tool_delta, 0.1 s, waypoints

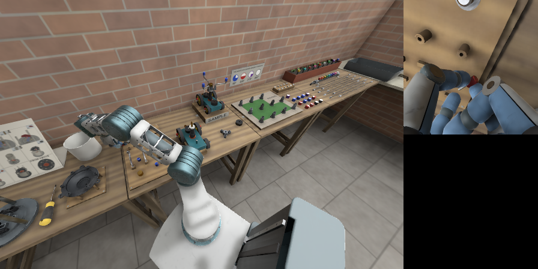R -502 655 544, 0 95 32, -100 0 0, 5, tips 0 -14 156, -23 0 98, 0 10 157, -35 0 158. Base. Head -54 46. Camera 1559, 0 72 69, 100 0 0

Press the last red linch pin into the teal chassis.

R504478499499510498495t500506497i500500501m500490494r500500501 B500500500 E502500
